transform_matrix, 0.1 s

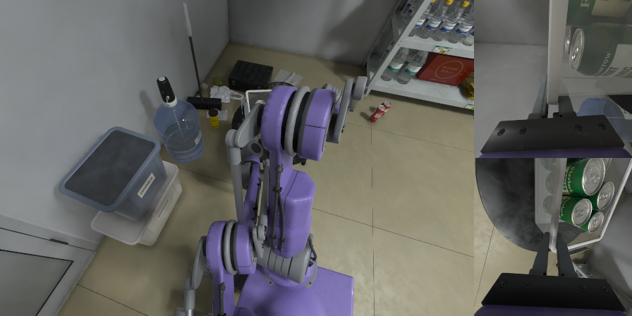R -42 -718 627, 18 -45 -88, 32 -82 48, 13. L 199 -702 630, 36 -93 -1, -13 -4 -99, 13. Camera 30 -68 1270, 17 -50 -85, -95 -31 0
right matrix: 0.931 0.319 0.178 -0.042 0.365 -0.818 -0.445 -0.718 0.003 0.479 -0.878 0.627; gripper: 0.013
left matrix: -0.923 -0.130 0.362 0.199 -0.360 -0.037 -0.932 -0.702 0.134 -0.991 -0.013 0.630; gripper: 0.013

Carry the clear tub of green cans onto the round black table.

right matrix: 0.936 0.307 0.170 -0.051 0.351 -0.820 -0.452 -0.719 0.001 0.483 -0.876 0.620; gripper: 0.000
left matrix: -0.926 -0.124 0.357 0.189 -0.352 -0.061 -0.934 -0.707 0.137 -0.990 0.013 0.622; gripper: 0.000
